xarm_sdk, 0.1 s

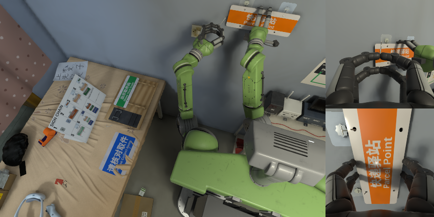R 713 106 728, 99 2 -10, -10 -1 -99, 104, tips 18 -61 147, 18 59 147, -18 59 147, -18 -61 147. L 600 273 749, 92 -35 18, -35 -94 0, 0, tips 18 7 130, 18 -6 131, -18 -6 130, -18 5 130. Base. Camera -127 213 1416, 37 21 -90, 35 -93 -7
right.set_servo_cartesian([713.3, 106.2, 727.7, -95.8, -0.2, -88.9])
right.set_gripper_position(700)
right.move_thumb(18.3, -61.2, 147.4)
right.move_index(18.4, 58.6, 146.9)
right.move_middle(-18.4, 58.7, 147.0)
right.move_ring(-18.4, -60.8, 147.3)
left.set_servo_cartesian([600.2, 272.8, 749.3, -0.1, -79.4, 159.5])
left.set_gripper_position(0)
left.move_thumb(18.4, 6.7, 130.3)
left.move_index(18.4, -6.3, 130.7)
left.move_middle(-18.4, -6.1, 130.2)
left.move_ring(-18.4, 5.5, 130.3)
base.move(0.0, 0.0, 0.0)

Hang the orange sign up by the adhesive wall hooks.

right.set_servo_cartesian([716.0, 106.8, 725.0, -93.1, -0.1, -88.9])
right.set_gripper_position(598)
right.move_thumb(18.4, -39.4, 148.5)
right.move_index(18.4, 22.2, 145.9)
right.move_middle(-18.4, 22.3, 146.0)
right.move_ring(-18.4, -17.0, 145.9)
left.set_servo_cartesian([600.2, 272.8, 749.3, -0.4, -79.4, 159.8])
left.move_thumb(18.4, 2.1, 127.2)
left.move_index(18.4, 0.0, 127.3)
left.move_middle(-18.4, 0.7, 126.8)
left.move_ring(-18.4, -2.2, 126.1)
